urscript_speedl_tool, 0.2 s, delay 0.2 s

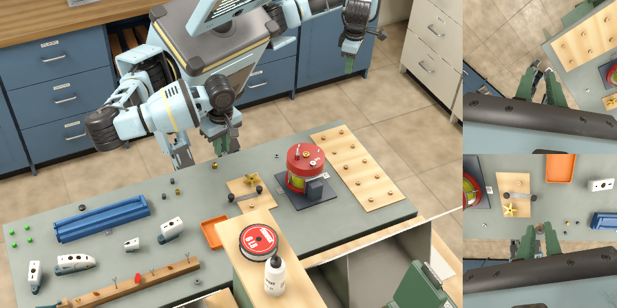R -51 1195 1205, 0 100 0, -79 0 -61, 17. L 364 1204 1587, 0 100 0, -40 0 -92, 23. Base. Camera 1424, -1 71 70, 100 2 0

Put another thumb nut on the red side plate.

speedl(in_tool([0.119, -0.214, 0.027, 0.01, -0.01, -0.66]), a=5) # right
rq_move(255) # right
speedl(in_tool([0.000, 0.000, 0.000, 0.00, 0.00, 0.00]), a=5) # left
rq_move(202) # left
set_base([0.000, 0.000, 0.00])
